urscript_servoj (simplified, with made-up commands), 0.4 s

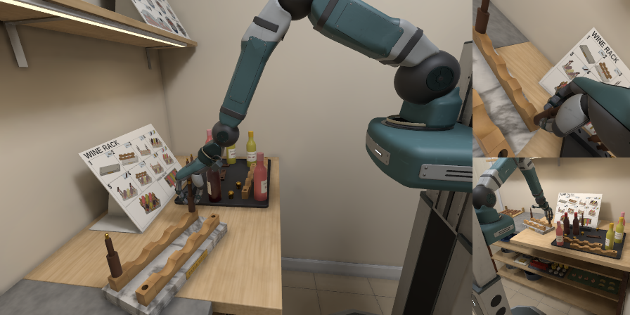R joints -7 51 105 -15 -1, 636 85 104, 3 -1 -100, 99 14 3, 15, tips 15 31 124, 21 61 125, 4 61 125. Torso joints 772. Base. Camera 306 652 462, 28 -90 -34, -96 -28 -4
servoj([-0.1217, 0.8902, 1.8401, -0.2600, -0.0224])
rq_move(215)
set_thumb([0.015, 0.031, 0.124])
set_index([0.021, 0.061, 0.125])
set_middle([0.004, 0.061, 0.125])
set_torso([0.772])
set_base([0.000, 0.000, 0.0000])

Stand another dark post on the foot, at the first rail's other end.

rq_move(174)
set_thumb([0.015, 0.022, 0.124])
set_index([0.021, 0.071, 0.125])
set_middle([0.004, 0.071, 0.126])
set_base([0.000, 0.000, -0.0001])
